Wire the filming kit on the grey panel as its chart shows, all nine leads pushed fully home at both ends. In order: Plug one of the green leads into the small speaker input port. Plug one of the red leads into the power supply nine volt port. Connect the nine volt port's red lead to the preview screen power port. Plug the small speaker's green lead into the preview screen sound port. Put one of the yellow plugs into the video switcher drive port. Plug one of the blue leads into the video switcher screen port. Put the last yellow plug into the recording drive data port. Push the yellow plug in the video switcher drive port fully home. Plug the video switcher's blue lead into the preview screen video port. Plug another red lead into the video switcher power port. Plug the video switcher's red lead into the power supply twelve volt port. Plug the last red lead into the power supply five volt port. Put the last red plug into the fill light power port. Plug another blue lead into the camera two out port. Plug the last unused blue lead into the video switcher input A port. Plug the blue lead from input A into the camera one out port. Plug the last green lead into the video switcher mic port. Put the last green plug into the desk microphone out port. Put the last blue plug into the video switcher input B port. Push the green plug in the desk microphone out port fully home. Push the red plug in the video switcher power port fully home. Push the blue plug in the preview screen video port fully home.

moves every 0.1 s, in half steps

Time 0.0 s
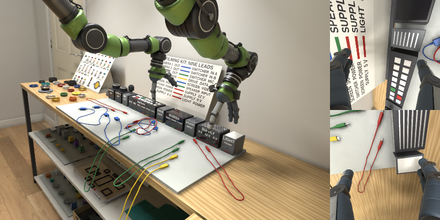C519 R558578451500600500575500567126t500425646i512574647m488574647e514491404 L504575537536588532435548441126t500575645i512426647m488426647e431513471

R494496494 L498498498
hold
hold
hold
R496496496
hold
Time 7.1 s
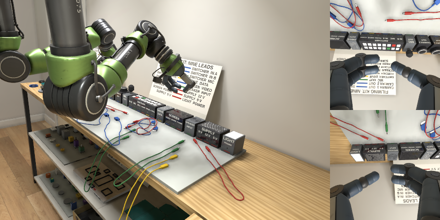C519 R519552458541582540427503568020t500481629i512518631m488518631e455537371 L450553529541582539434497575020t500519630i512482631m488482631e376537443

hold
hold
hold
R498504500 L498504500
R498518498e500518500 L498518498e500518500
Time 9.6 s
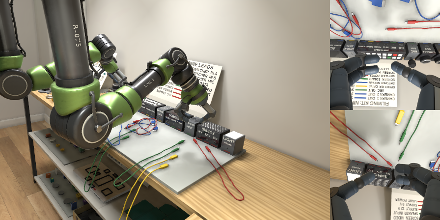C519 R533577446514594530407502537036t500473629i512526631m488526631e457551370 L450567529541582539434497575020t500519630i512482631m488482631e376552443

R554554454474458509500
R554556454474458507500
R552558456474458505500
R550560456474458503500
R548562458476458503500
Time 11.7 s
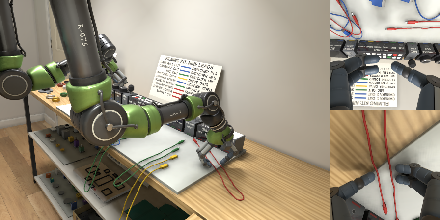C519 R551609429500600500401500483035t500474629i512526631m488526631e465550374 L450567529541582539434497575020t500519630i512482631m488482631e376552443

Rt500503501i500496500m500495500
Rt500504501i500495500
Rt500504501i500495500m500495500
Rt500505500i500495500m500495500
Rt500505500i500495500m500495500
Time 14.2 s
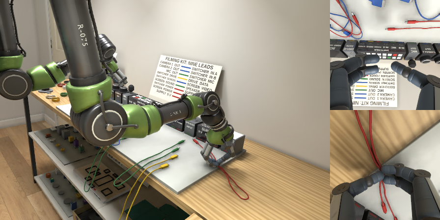C519 R551609429500600499402500483000t500490630i512503631m488502632e465550374 L451567529541582539434497575020t500519630i512482631m488482631e376552443

R491492470
R489496460
R486498447
R484498441
R482498437
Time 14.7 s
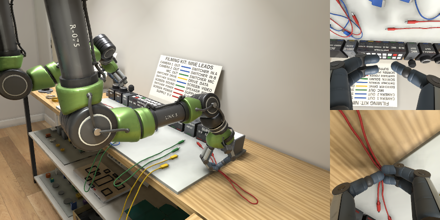C519 R549608420500600500402500483000t500490630i512502631m488502632e461551370 L450567529541582539434497575020t500519630i512482631m488482631e376552443

R482498439
R484500443
R486500447
R488502456
R489502462
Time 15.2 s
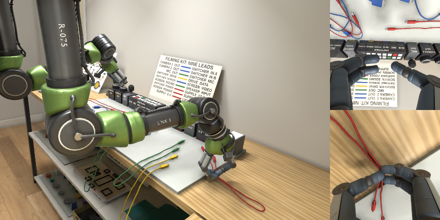C519 R546608410500600500402500483000t500490630i512502631m488502632e454551365 L450567529541582539434497575020t500519630i512482631m488482631e376552443

R491502470
R493502478
hold
hold
R498500496
hold
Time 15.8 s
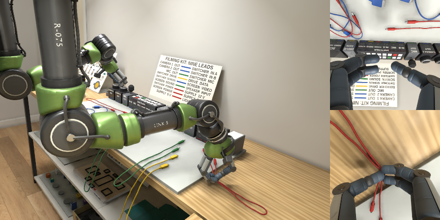C519 R546609407500600500402500483000t500490630i512502631m488502632e452552363 L451567529541582539434497575020t500519630i512482631m488482631e376552443

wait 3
Rt500503497i500499498m500498497
Rt500494499i500510500m500509499
Rt500485500i500519500m500519499
Rt500482501i500522500m500522500
Ri500516500m500517500
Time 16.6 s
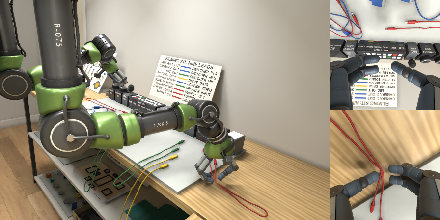C519 R546609406500600500401500483023t500478630i512518631m488518631e452552363 L451567529541582539434497575020t500519630i512482631m488482631e376552443

Rt500494500i500509500
hold
hold
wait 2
R498478500t500505500i500495500m500495500 L484490497498500504500
R498458502 L470482495494502508500
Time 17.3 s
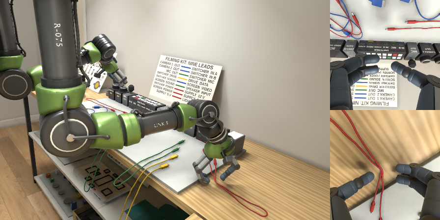C519 R546608406500600500401500483036t500473630i512526631m488526631e452552363 L450567529541583539434497575020t500519630i512482631m488482631e376552443

R496438510500504500500t500505500i500495500m500495500 L450470492489502514500
R491430524500508502500t500505500i500495500m500495500 L434464490485504517500
R482434553500518502500t500502499i500498499m500499500 L416458485481504521500
R473444581500528504500t500508496i500494497m500495498 L401458482477506525500
R464456607500540504500t500502499i500498499m500498499 L389458482473508529500
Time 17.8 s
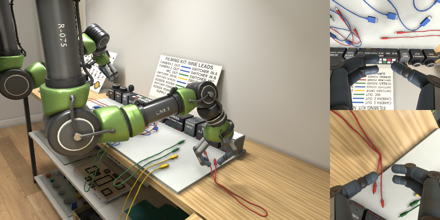C519 R544597413499600500400499490022t500480628i512519630m488520630e454551365 L437560526532590530436497577020t500519630i512482631m488482631e376552444

R460466621500546502500t500506497i500495498m500495498 L383462482473508533500
R457478627500550502500t500500501i500500501m500500501 L385468482473510533500
R457484629500552500500t500498502 L389476482475508531500
R457490629500554500500i500502502 L401482482477508529500
R457494627500554500500 L411490483479506525500
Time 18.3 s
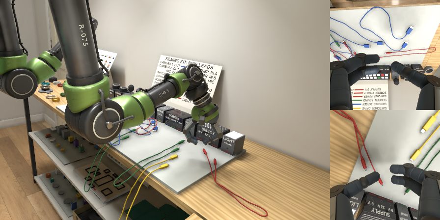C519 R536592437498600500403498523019t500482629i512517630m488518630e464550377 L415555523514598512441498581020t500519630i512482631m488482631e377551446

R460500619500550498500 L424494485481506521500
R462504611500546498500 L436498488483504519500
R466508599500542498500 L448500490487504516500
R471510587500536500500 L460500493492502512500
R475512573500530500500 L474500493494502508500
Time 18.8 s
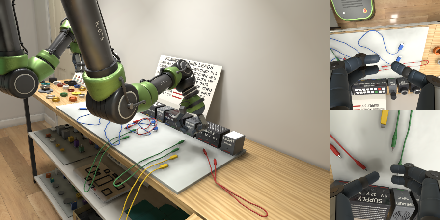C519 R529593459499600500414499552020t500481629i512518631m488518630e470545394 L403555521502600501444500583020t500519630i512482631m488482631e377551446

R478512559500524500500
R480510545500520498500
R485508533500516498500
R489504520
hold
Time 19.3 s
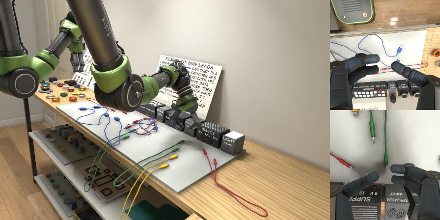C519 R525595468500600499422500563020t500481629i512518631m488518630e472541403 L401555520500600500444500583020t500519630i512482631m488482631e377551446

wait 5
R502500498
hold
hold
hold
R496508496
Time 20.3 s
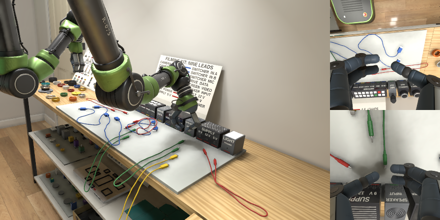C519 R525596469500600500423500563020t500481629i512518631m488518630e472540403 L401555520500600500444500583020t500519630i512482631m488482631e377551446

R494518492
R488532488
R487540485502500500500
R487546485
R490546488
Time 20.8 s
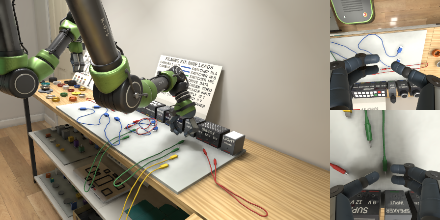C519 R524602467500600500423500563020t500481629i512518631m488518630e471542401 L401555520500600500444500583020t500519630i512482631m488482631e377551446

R494542492
R496538494
R498530496
R498522496
R498512498500502500500
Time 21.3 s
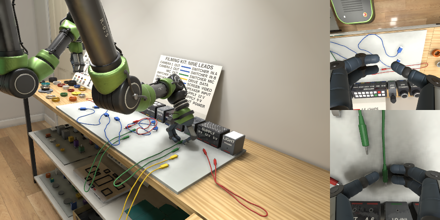C519 R523609466500600500423500563020t500481629i512518631m488518630e471542401 L401555520500600500444500583020t500519630i512482631m488482631e377551446

hold
R498504498
hold
Rt500499501
hold
Rt500499502
R498498498
R496496498
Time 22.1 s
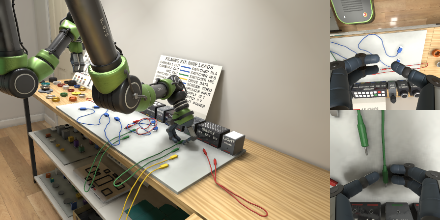C519 R523609466500600500423500564019t500481629i512518631m488518630e471542401 L401555520500600500444500583020t500519630i512482631m488482631e377551446

hold
hold
R496502496t500499501
R498506496
hold
hold
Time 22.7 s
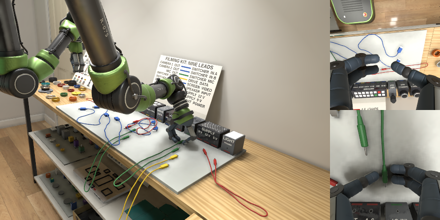C519 R523609466500600500423500564020t500481630i512518631m488518630e471542401 L401555520500600500444500583020t500519630i512482631m488482631e377551446

hold
Rt500504500i500496500m500496500
Rt500505500i500495500m500495500
Rt500505500i500495500
Rt500505500i500495500m500495500
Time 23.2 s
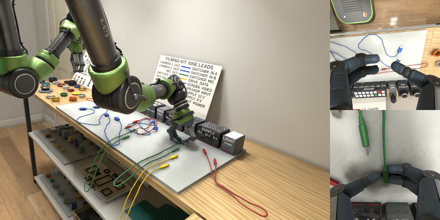C519 R523609466500600500423500564012t500484629i512513631m488513630e471542401 L401555520500600500444500583020t500519630i512482631m488482631e377551446

Rt500505500i500495500m500495500
Rt500505500i500495500m500495500
Rt500505500i500495500m500495500
Rt500502499i500498499m500498499
Rt500509494i500494495m500494496
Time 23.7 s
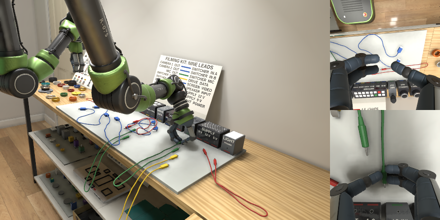C519 R523609466500600500423500564004t500487629i512509631m488509631e471542401 L401555520500600500444500583020t500519630i512482631m488482631e377551446

Rt500514489i500489492m500490493
Rt500515489i500489493m500489493
R498496498i500488493m500489493
R498488498t500513492
R498480498
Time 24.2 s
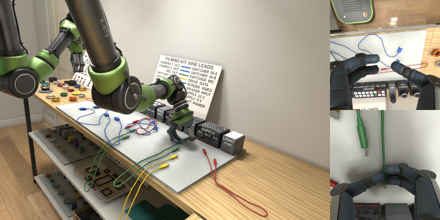C519 R523609466500600500423500564000t500491626i512508630m488509630e471542401 L401555520500600500444500583020t500519630i512482631m488482631e377551446

R498470498
R500462498
R500456498
R500454498
R500456498
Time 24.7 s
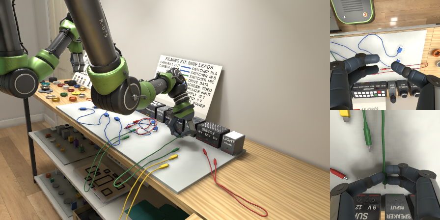C519 R523601466500600500423500564000t500491626i512508630m488509630e470542400 L401555520500600500444500583020t500519630i512482631m488482631e377551446

R498468498
hold
hold
hold
hold
R494500510500502500500
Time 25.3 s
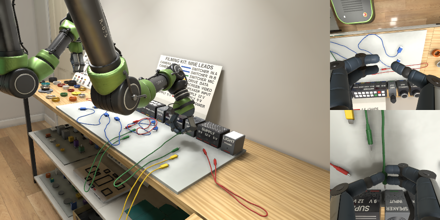C519 R523598466500600500423500564000t500491626i512508630m488509630e470542400 L401555520500600500444500583020t500519630i512482631m488482631e377551446

R487502524502504500500
R483508539502506498500
R484516547502508498500
R496526546
R509530538
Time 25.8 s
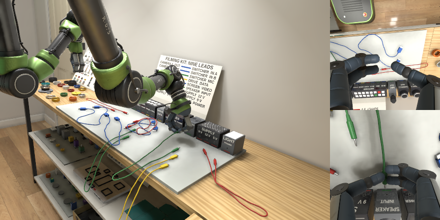C519 R520601474501600501426500567000t500491626i512508630m488509630e471539406 L401555520500600500444500583020t500519630i512482631m488482631e377551446

R517530529
R517524521
R512516510
hold
hold
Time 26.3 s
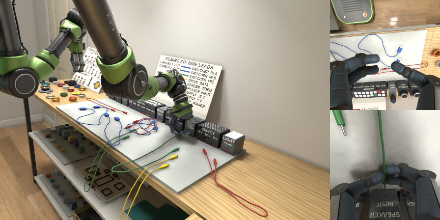C519 R523606477501600501426500567000t500491626i512508630m488509630e474536411 L401555520500600500444500583020t500519630i512482631m488482631e377551446

hold
R500498498
hold
R502498498
R506498502500502500500
R512498506
R516498511
R516498511
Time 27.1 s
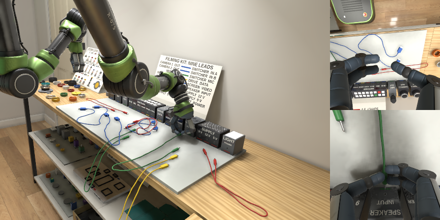C519 R524606478501600501427500568000t500491626i512508630m488509630e475534413 L401555520500600500444500583020t500519630i512482631m488482631e377551446

R514498511
R514498511
R512498508
R510498508
R510496508
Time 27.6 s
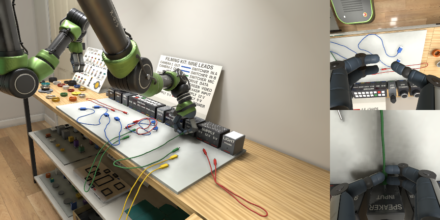C519 R527606481501600501427500568000t500491626i512508630m488509630e477532416 L401555520500600500444500583020t500519630i512482631m488482631e377551446

R510496506
R510494506
R510494508
R512494510
R512494510
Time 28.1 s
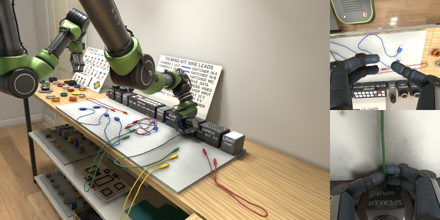C519 R529605482501600501427500568000t500491626i512508630m488509630e479529418 L401555520500600500444500583020t500519630i512482631m488482631e377551446

R512494510
R514494511
R516494513
R515494515
R517494517 L502500500
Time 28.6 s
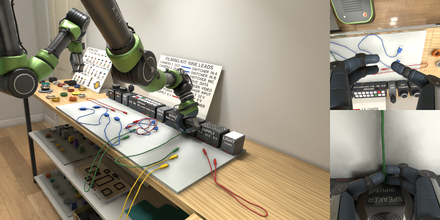C519 R530605483501600500427500568000t500491626i512509630m488509630e480527420 L401555520500600500444500583020t500519630i512482631m488482631e377551446

R515496515
R515492515
hold
hold
R514492511
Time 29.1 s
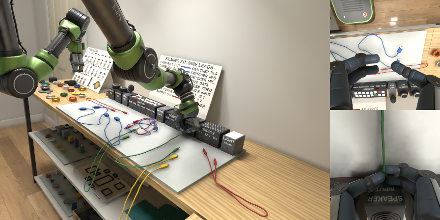C519 R530605484500600500427500568001t500491626i512509631m488509630e481526422 L401555520500600500444500583020t500519630i512482631m488482631e377551446

R506492506
R500494498
R496494496
R494496494
hold
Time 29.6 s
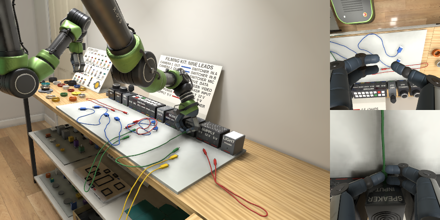C519 R530605484501600501427500568000t500491626i512509631m488509630e479528419 L402555521500600500444500583020t500519630i512482631m488482631e377551447

hold
Rt500511494i500488493m500489494
Rt500511493m500489493
Rt500512492i500487492m500488493
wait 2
R498496496t500508495i500492494m500493495
R498496498t500498501i500501498m500502499
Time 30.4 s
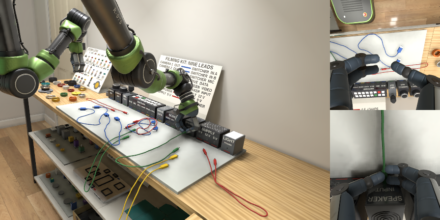C519 R530605483501600501427500568000t500491626i512508631m488508630e479529419 L401555520500600500444500583020t500519630i512482631m488482631e377551446

Rt500492503i500508500m500508500
R500498498t500491503i500509500m500508500
Rt500492503m500507501
Rt500497501i500503500m500503500
Rm500501500
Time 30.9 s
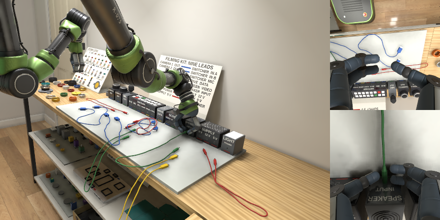C519 R530605483501600501427500568018t500482630i512517631m488517630e479528419 L401555520500600500444500583020t500519630i512482631m488482631e377551446

hold
hold
R490480490
R481462481t500503499i500498500m500499500
R467448469502502500500t500501500i500500501m500500501
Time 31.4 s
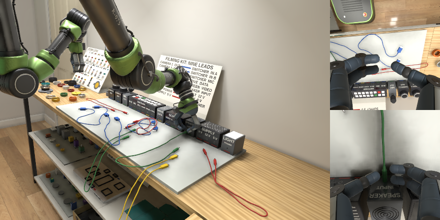C519 R528602482501600501427500568017t500483629i512517630m488517630e478530418 L401555520500600500444500583020t500519630i512482631m488482631e377551446

R455444462504506500500t500503499i500498500m500498500
R453454472514522501500t500500501i500499500m500499500
R456466488526538501500
R462480509538552501500
R467486523544562502500t500499500
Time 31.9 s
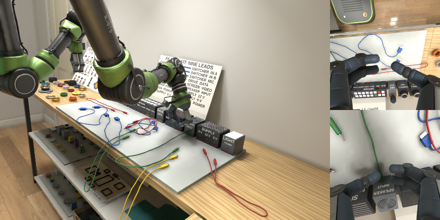C519 R520594480503599515441489580015t500483630i512516631m488516631e473538408 L401555520500600500444500583020t500519630i512482631m488482631e377551446

R471490533546568504500
R471490535544572508500
R471492537542572512500
R469492537540574513500
R469494537537574517500
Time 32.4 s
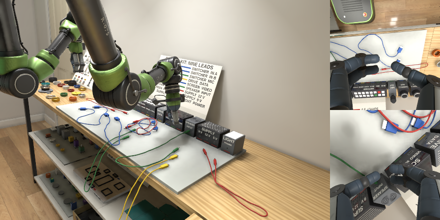C519 R515593488511591540485462591016t500483630i512516631m488516631e470541404 L401555520500600500444500583020t500519630i512482631m488482631e377551446

R469496533533576521500
R469498529527578525500
R469498527521580527500
R467498525515580531500
R465500521509580532500
